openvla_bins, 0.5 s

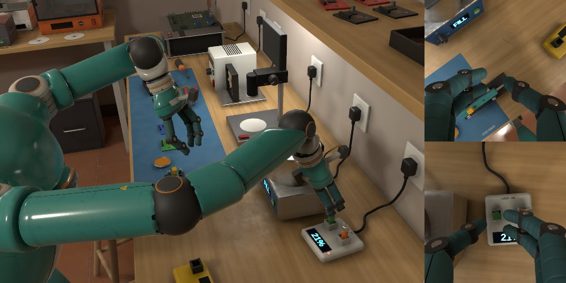R 262 138 966, 42 70 58, 30 49 -82, 21, tips 0 -20 145, 12 19 146, -12 18 146. L -55 7 1020, 38 86 34, -47 50 -73, 21, tips 0 20 146, 12 -19 147, -12 -18 146. Camera 747, -7 -84 -53

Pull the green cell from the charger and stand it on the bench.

135 146 142 128 128 128 43 128 128 128 128 128 128 128 128 128 128 128 128 128 128 128 43 128 128 128 128 128 128 128 128 128
